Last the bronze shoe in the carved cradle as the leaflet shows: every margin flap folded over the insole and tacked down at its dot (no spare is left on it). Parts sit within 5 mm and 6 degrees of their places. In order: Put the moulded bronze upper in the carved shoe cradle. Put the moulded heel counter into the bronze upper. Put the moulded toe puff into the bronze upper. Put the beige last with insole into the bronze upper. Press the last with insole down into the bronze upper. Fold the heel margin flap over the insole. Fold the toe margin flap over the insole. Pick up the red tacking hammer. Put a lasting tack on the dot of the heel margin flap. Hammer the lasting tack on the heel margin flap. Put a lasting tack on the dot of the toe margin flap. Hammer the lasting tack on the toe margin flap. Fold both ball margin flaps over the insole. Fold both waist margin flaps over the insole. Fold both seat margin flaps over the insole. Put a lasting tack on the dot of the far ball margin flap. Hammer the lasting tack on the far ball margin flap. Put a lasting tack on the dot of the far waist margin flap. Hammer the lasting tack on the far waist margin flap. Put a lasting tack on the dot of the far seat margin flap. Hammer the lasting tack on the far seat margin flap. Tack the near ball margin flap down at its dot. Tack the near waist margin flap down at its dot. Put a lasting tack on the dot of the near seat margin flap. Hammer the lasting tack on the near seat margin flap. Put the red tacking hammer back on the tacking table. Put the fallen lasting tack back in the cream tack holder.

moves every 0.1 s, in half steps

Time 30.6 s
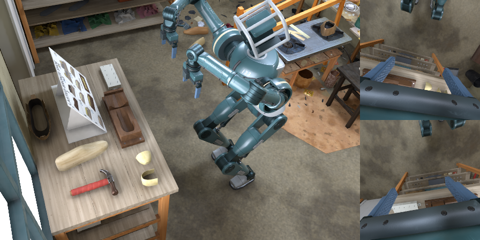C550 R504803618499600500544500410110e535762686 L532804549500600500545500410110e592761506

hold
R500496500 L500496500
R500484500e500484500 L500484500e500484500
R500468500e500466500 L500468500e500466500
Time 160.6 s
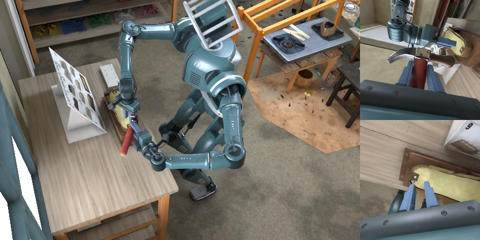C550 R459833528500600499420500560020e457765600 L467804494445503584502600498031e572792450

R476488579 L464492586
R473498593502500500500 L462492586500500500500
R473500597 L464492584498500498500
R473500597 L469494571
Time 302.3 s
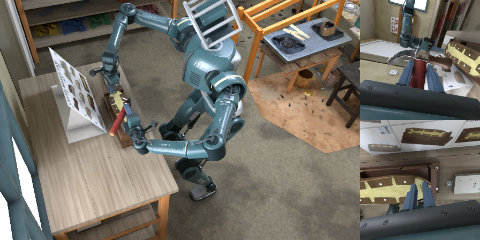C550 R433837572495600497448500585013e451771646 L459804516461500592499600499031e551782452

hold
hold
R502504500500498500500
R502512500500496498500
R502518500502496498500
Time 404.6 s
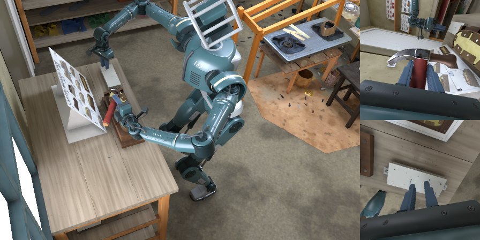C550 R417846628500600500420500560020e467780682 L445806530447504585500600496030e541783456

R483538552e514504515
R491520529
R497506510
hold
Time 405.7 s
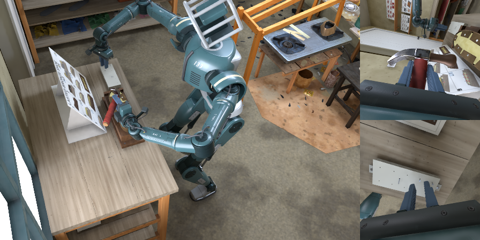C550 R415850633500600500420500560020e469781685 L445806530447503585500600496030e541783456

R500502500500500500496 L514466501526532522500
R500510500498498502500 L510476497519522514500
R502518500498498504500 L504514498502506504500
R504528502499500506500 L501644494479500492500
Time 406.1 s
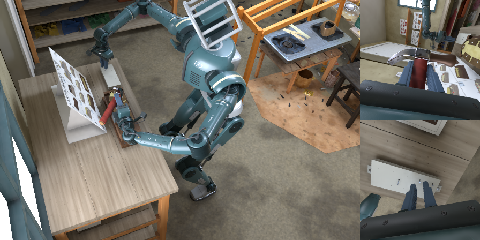C550 R415852633498600499420499559016e469782685 L447803530461489591490599508030e537788457

R502534502499500506500 L501734488466500483500
R500528500 L500546496496500496500
R500518500 L503340512517500506500
R498512500 L497320508508500501500
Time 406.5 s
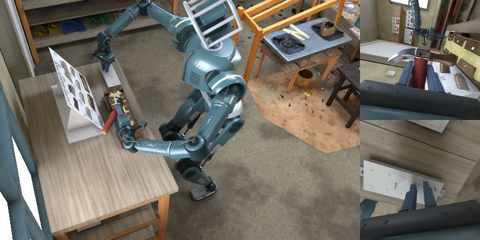C550 R416858633495600499420497559016e470783685 L447811529461492592493600505030e536791458

L498422498485502489500
R500502500 L497490490485500489500e500454500
L497498494
hold
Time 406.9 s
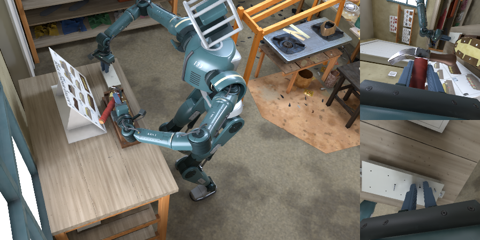C550 R416858634495600499420497559016e469783685 L446801528461501592498600498030e537781457

L500498502
hold
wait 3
L500500500
R500500502 L500502498
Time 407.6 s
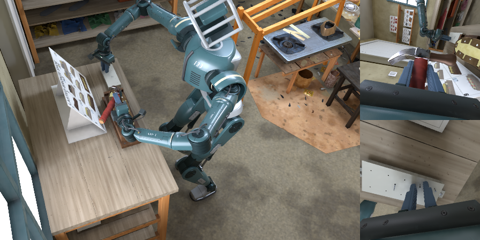C550 R416858634495600499420497559016e469783685 L446801528461501592498600498030e537781457

hold
hold
hold
R502500500498500500484 L514514499502500502500
L528532495505500506500
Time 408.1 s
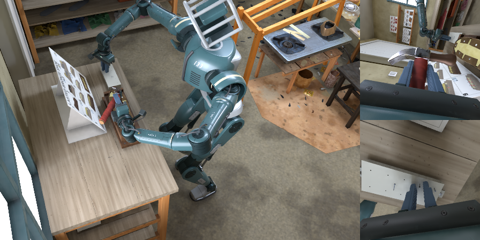C550 R416859634495600498420497560013e470783686 L447803528461500592498600498030e538782457

R500500500 L545554490507500509500
L553570487509500511500
R500496500 L543574490507500509500
R500490500 L528564495
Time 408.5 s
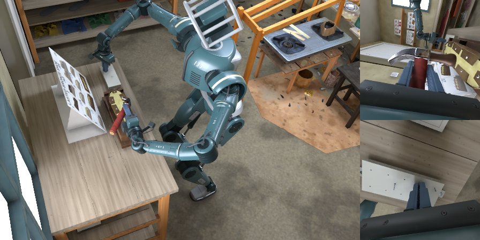C550 R416858634495600498420498559002e470783686 L457817526461493592490599504030e545793454

R500482500 L512550499500500502500
R500474500 L504538498498500500500
R502466496 L500524500
R507460485 L500514500498500500500
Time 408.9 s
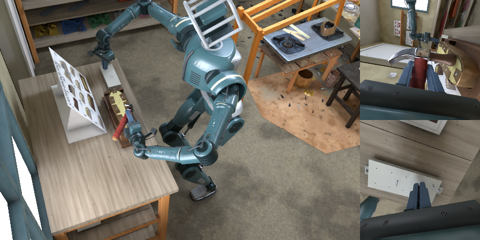C550 R416853634495600498420497560002e471782686 L459825526461492592490599504030e545797455

R518460460502500498500
R530460435 L498514500494498499500
R540460418502500496500
R545460407e468480461
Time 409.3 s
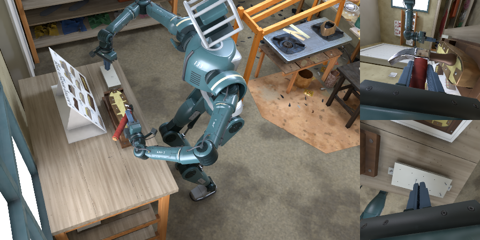C550 R422843621496600498420498560002e467780682 L459825526461492592489599504030e545797455

R547462405502500496500e463472447
R547464405
R547466405502500496500
R547472403
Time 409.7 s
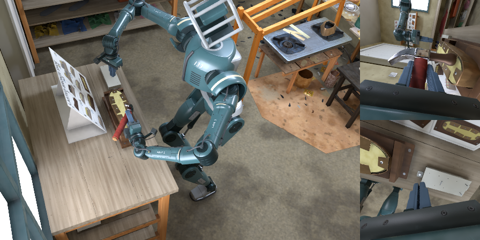C550 R433835599499600500420499560002e459774670 L459825526461492592489599504030e545797455

R547482403
R546492401
R545500405e474490418
R540502416e480490424
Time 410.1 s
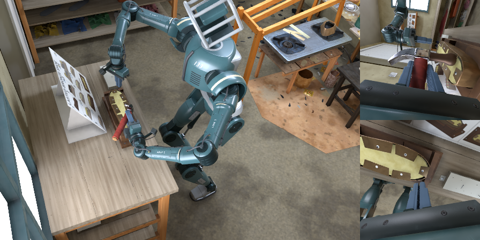C550 R443833578499600500420500560002e452772652 L459825526461492592489599504030e545797455

R526504441e489494445
R515506466
R507504485
hold
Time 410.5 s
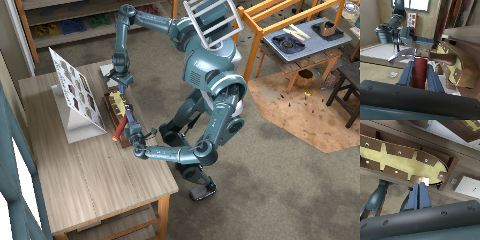C550 R448833569499600500420500560002e450771643 L459825526461492592489599504030e545797455

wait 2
L500512500
hold
R496502500
hold
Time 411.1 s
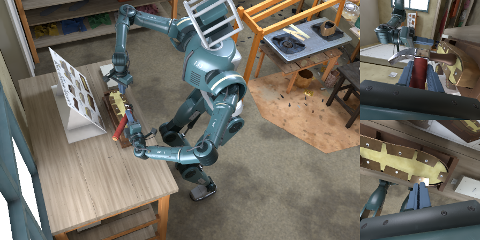C550 R448833569499600499420500560002e450771643 L459825526461492592489599504030e545797455

hold
hold
R498510500
R500518500
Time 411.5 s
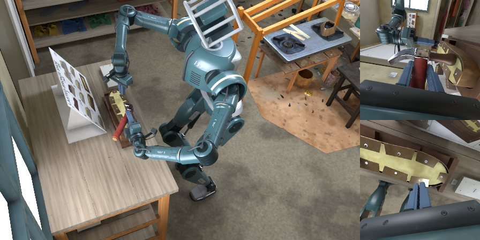C550 R447835569499600500420500560002e450771643 L459825526461492592489599504030e545797455

R500522500
R500520500500502500500
R500516500
R500512500
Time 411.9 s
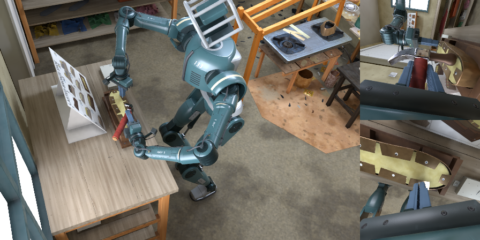C550 R447839569499600499420500560002e450773643 L459825526461492592489599504030e545797455

R502510500
R502508502
R502510502
R502512502
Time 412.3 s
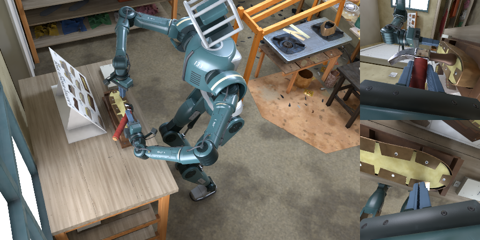C550 R448839569499600499420500560002e450774643 L459825526461492592489599504030e545797455

hold
hold
R502510502 L498514500
R502512502 L498516500
R502512502 L500518500
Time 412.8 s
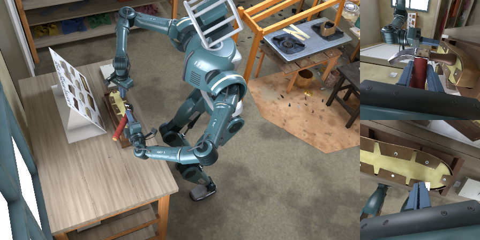C550 R448840569499600499420499560002e450774643 L459825526461492592489599504030e545797455

R502512502 L500520500
hold
hold
hold
